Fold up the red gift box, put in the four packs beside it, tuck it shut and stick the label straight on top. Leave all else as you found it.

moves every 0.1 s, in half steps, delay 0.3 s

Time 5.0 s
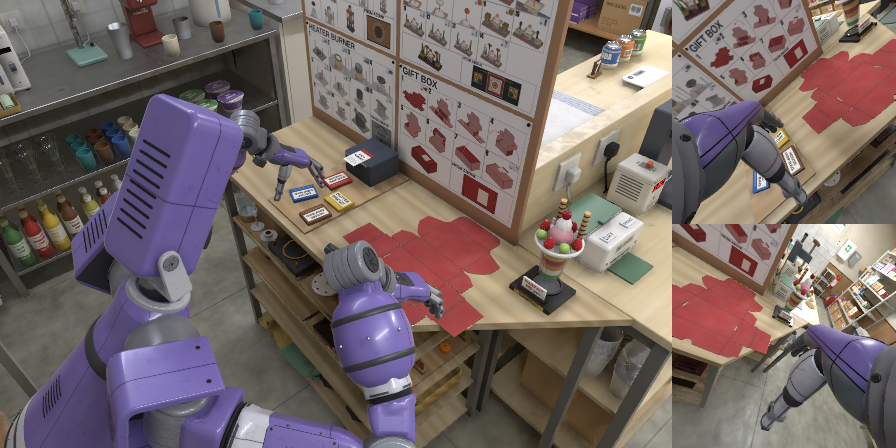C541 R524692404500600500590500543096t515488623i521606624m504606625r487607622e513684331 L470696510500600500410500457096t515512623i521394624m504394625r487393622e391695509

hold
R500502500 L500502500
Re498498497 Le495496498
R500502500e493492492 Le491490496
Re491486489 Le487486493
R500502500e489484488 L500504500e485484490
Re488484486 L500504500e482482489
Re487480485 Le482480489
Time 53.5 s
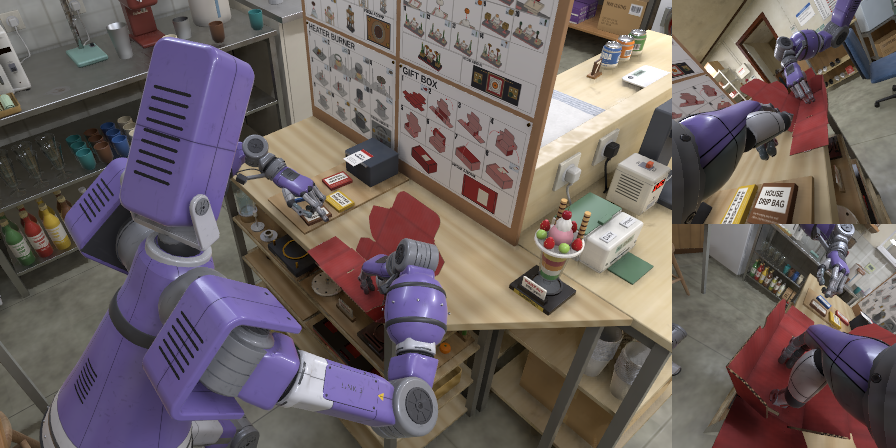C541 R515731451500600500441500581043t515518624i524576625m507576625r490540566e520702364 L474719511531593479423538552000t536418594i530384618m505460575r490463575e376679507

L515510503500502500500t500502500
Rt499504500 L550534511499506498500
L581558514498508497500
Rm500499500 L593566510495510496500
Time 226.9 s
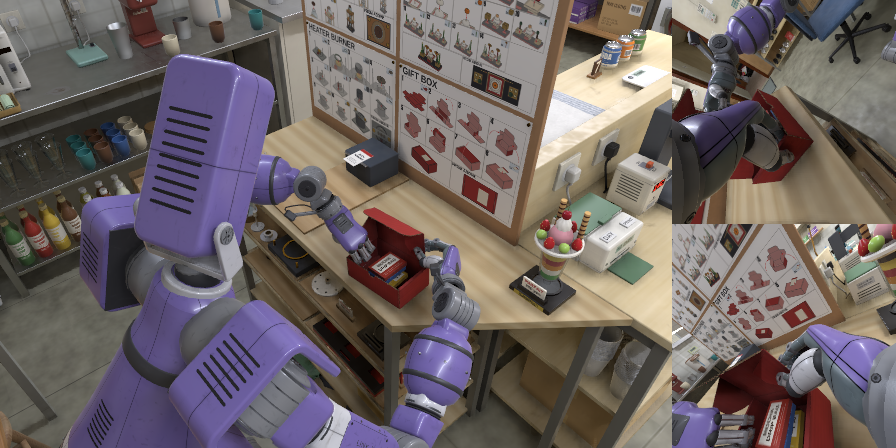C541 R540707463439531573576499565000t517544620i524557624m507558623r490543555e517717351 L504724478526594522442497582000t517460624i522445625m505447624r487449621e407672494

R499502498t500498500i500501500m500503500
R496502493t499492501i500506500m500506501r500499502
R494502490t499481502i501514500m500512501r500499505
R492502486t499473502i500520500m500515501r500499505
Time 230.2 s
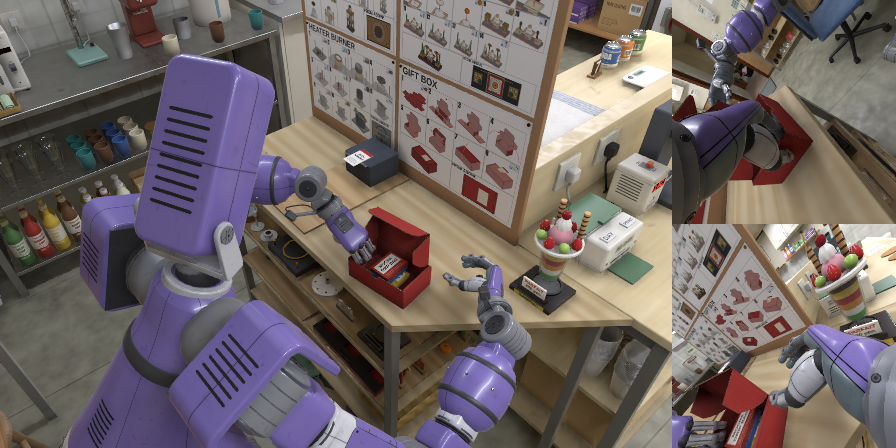C541 R559707447438531572576500565046t515516624i524577626m506577625r490540566e523713342 L505724478527594522442497582000t517460624i522444625m505446624r487449621e408672494

hold
L500500500
hold
hold
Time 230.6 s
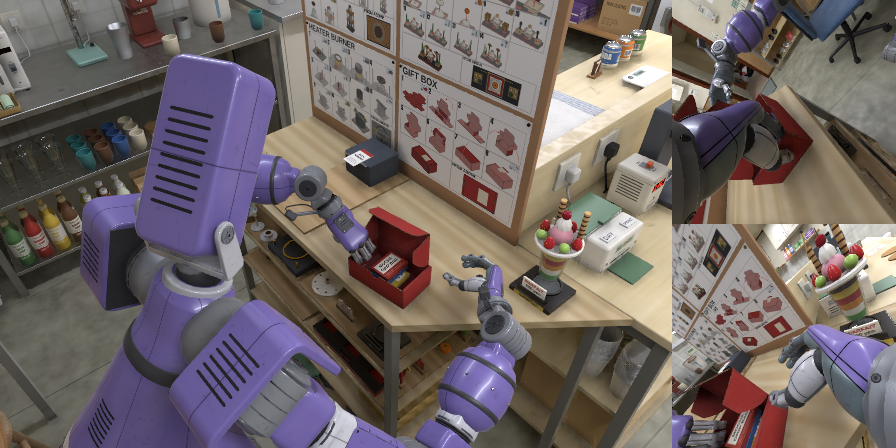C541 R559707447438531572576500565046t515516624i524577626m506577625r490540566e523713341 L505724478527594522442497582000t517460623i521444625m505446624r487449621e408672494

hold
R504508500500484500500t500498500i500502500m500503500 Lt502470485i499520491m500508496r501503499
R509516500500470500500t500492500i500508500m500508500 Lt500488495i499508497m500503498r500501500
R512518500500464500500t500487500i500513500m500513500 Lt500501500i502500500m500499500r500499500
R512520500500464500500t500484500i500516500m500516500 Li503499500r500498500
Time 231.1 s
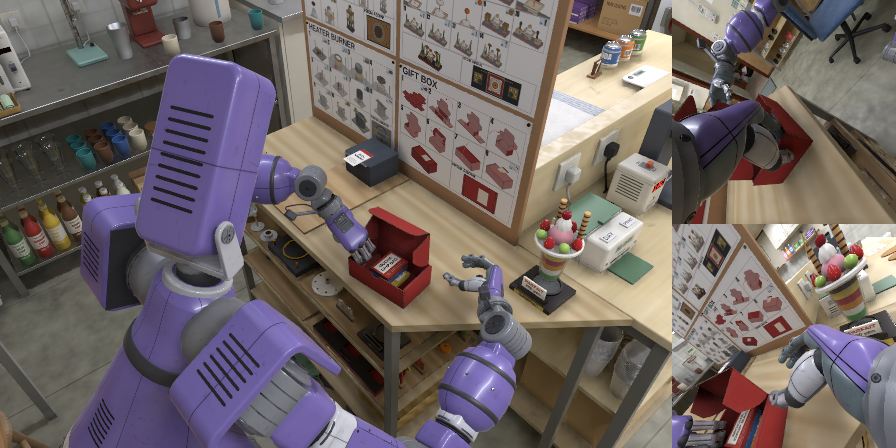C541 R559707447438531572575500566046t515516624i524577626m506577625r490540566e524712343 L505724478526594522442497582000t517460623i521444625m505446624r487449621e407672494

R509518500500464500500t500483500i500517500m500517500 Lt500502500i501499500m500498500r500497500
R507518501500464500500t500484498i500513499m500516500 Lt500502500i501499500m500497500r500497500
R506518503500462500500i500509498 Lt499506500i501496500m500495500r500493500
R501520506497464499500t500495499 L499496498t499513500i501489499m500489501r500485500
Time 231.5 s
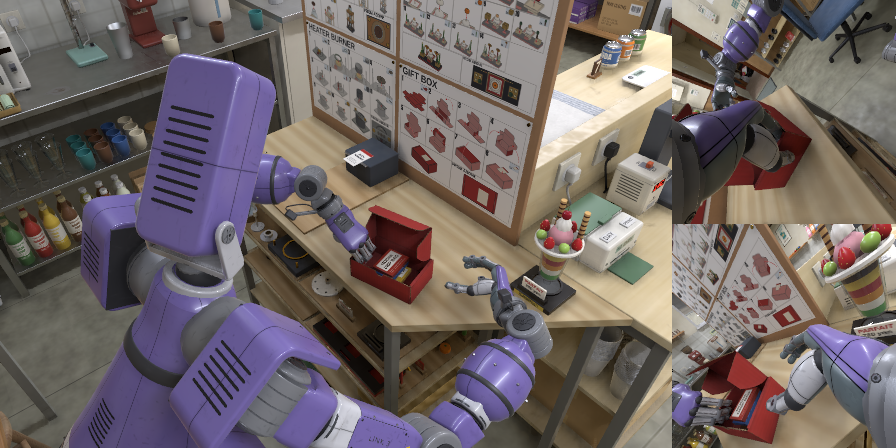C541 R560711446421531553556500583077t515501625i524593626m506593625r490540566e530705354 L505724478527594522442497582004t517462624i520441626m505445624r488448621e407672494

R482522513497468499500m500502500 L487466489t498511500i501488499
R462524522499476498500 L476432481498498501500t499502501i500496500m499498501r500495501
R443524530499486498500 L474420487497486504500t499503500i500497500m499496500r500495501
R434524533 L481424495495474507500t500508500i500494500m500491500r500491500
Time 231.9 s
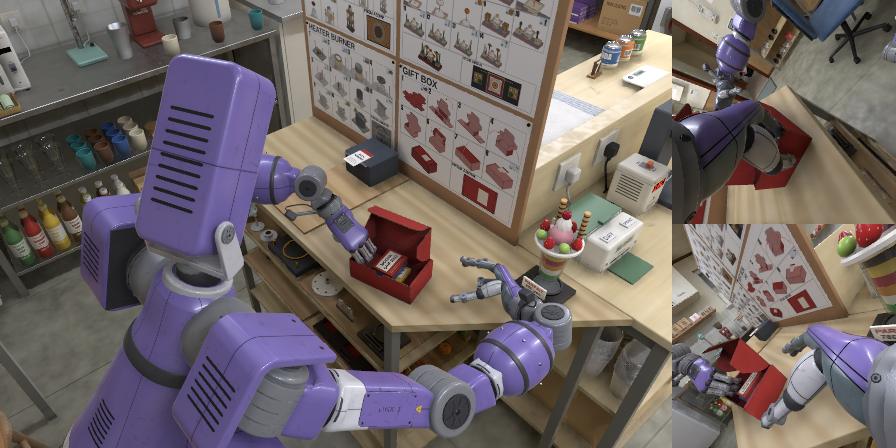C541 R560715446410531531532500595096t515488623i524601626m506606625r490540566e536691370 L504723477526594522442497582021t516471624i521434625m505436625r488437621e406671494

R434522533 L489436504493466508500t500512500i500491500m500487500r500488500
R443516530 L493448508492464509500
R454512524i500505499 L495454512492462509500
R468510516i499505498 L497458511491462508500e504474503
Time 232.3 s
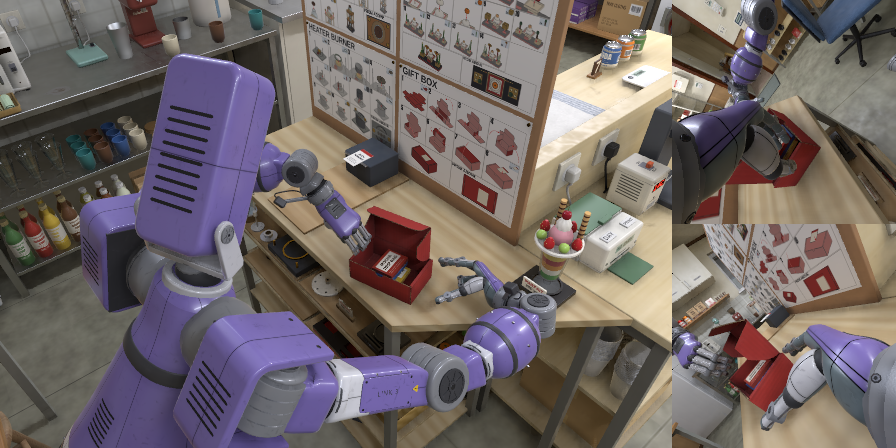C541 R548720452408531522523500597096t515488623i524602626m506606626r490540566e531698371 L500707475521595523433497574036t515478624i521426625m504428625r488427622e403664495

R476508514 L503458510492462507500
R480506509 L508460507493462508500
R486504508 L515462506492462509500
R493502504i500499501 L519464505492462509500
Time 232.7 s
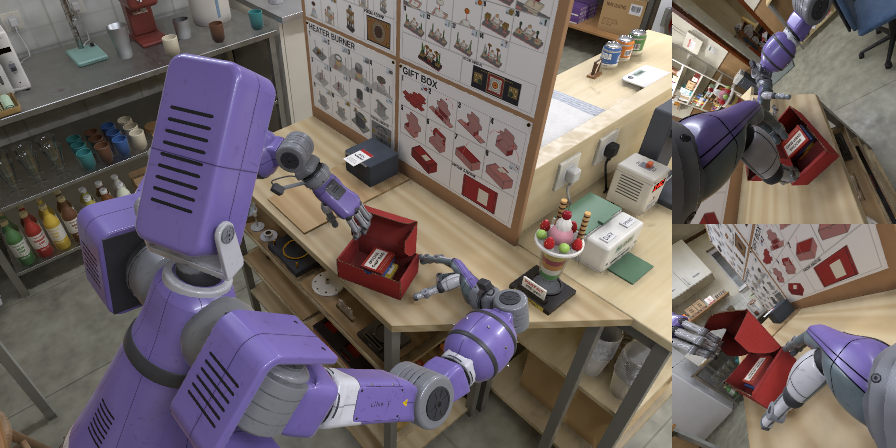C541 R539722457408531523524500597096t515488623i524606624m506606626r490540566e527704370 L498698477509597521415496553048t515484624i521422625m504422625r488422622e404659496

R497502502 L525466504493460508500
R498502501 L531470501493462508500
L533472502493462508500
L535472501493462508500
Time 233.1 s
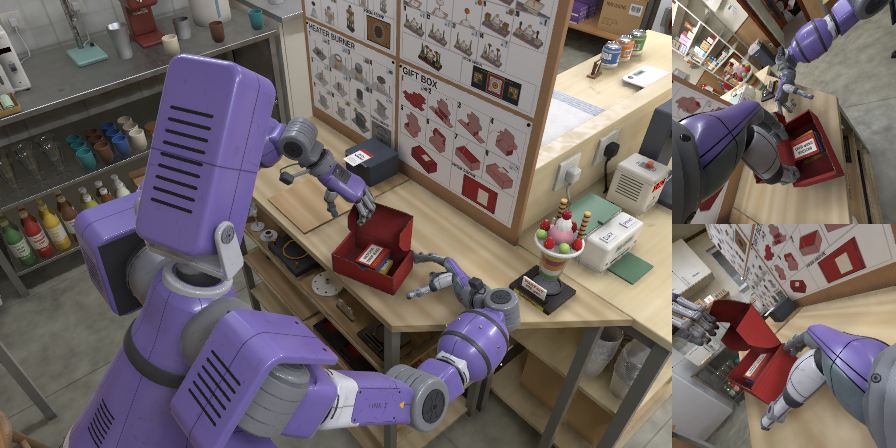C541 R537723458408531523524500597096t515488623i523607624m506606626r490540566e526705370 L501690478497599516404493528048t515484624i521422625m504422625r488422622e411656496

L535470501493462508500e553474493
L535472501492462507500e548472491
L535472501492462507500e549470489
L537474500493464508500
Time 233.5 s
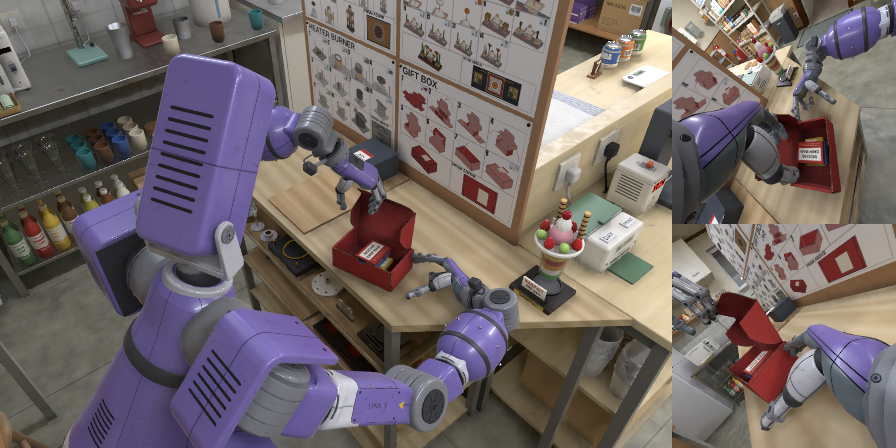C541 R537723458408531523524500597096t515488623i523606624m506606626r490540566e526705370 L508684478488599508401487501048t515484624i521422625m504422625r488422622e422651495

L539480496493464508500
L544488493493462508500
L550502488493462508500
L556514482493462508500
